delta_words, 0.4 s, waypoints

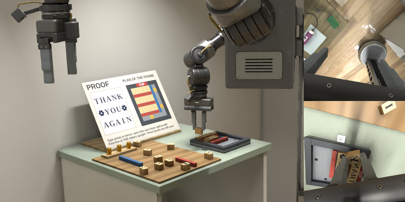R 169 535 1990, -1 100 0, -93 -1 35, 27. L -210 164 1119, 0 100 0, 26 0 97, 110. Camera 621, -1 21 98, 100 4 0

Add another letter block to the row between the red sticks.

R right 77 down 12 away 35 cw 24 close 27 L right 0
